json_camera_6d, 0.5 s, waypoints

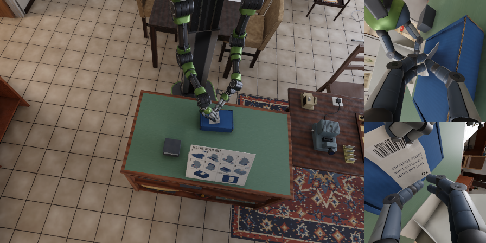R 235 -14 1867, 62 59 52, 66 -4 -75, 5, tips 0 -12 145, 12 10 147, -12 10 147. L 252 -90 1911, -60 80 -10, -16 1 99, 0, tips 0 6 144, 12 -5 145, -12 -4 146. Base. Camera 1797, 5 -42 -90
{"right": {"position": [0.235, -0.014, 1.867], "rotation": [0.424, -0.804, 0.417, 0.663, -0.038, -0.747], "gripper": 0.005, "thumb": [0.000, -0.012, 0.145], "index": [0.012, 0.010, 0.147], "middle": [-0.012, 0.010, 0.147]}, "left": {"position": [0.252, -0.090, 1.911], "rotation": [-0.788, -0.604, -0.121, -0.157, 0.007, 0.988], "gripper": 0.000, "thumb": [0.000, 0.006, 0.144], "index": [0.012, -0.005, 0.145], "middle": [-0.012, -0.004, 0.146]}, "base": [0.000, 0.000, 0.000]}

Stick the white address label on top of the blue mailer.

{"right": {"position": [0.244, -0.003, 1.897], "rotation": [0.424, -0.804, 0.417, 0.663, -0.038, -0.748], "gripper": 0.005, "thumb": [0.000, -0.012, 0.145], "index": [0.012, 0.011, 0.147], "middle": [-0.012, 0.010, 0.147]}, "left": {"position": [0.252, -0.085, 1.913], "rotation": [-0.787, -0.605, -0.120, -0.156, 0.007, 0.988], "gripper": 0.000, "thumb": [0.000, -0.002, 0.141], "index": [0.012, 0.003, 0.142], "middle": [-0.012, 0.005, 0.142]}, "base": [0.000, 0.000, 0.000]}
